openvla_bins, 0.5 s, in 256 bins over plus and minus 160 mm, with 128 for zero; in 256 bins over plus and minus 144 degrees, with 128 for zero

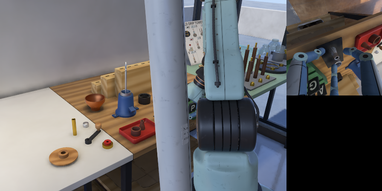R 145 77 1064, -48 79 39, -87 -47 -13, 55, tips 0 -36 147, 31 18 147, -31 18 147. Base. Camera 552, 3 -91 -42

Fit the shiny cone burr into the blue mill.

128 131 129 128 128 128 84 128 128 128 123 126 130 133 126 130 128 128 128
